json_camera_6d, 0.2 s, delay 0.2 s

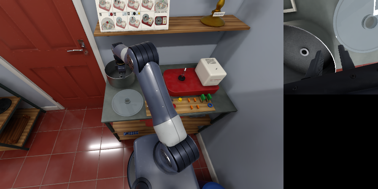R -139 -148 839, 1 56 83, 14 82 -56, 34. Base. Camera 773, 0 -57 -82
{"arm": {"position": [-0.139, -0.148, 0.839], "rotation": [0.991, -0.115, 0.071, 0.135, 0.819, -0.557], "gripper": 0.034}, "base": [0.000, 0.000, 0.000]}

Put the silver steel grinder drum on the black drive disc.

{"arm": {"position": [-0.154, -0.147, 0.841], "rotation": [0.959, -0.238, 0.156, 0.285, 0.786, -0.549], "gripper": 0.034}, "base": [0.000, 0.000, 0.000]}
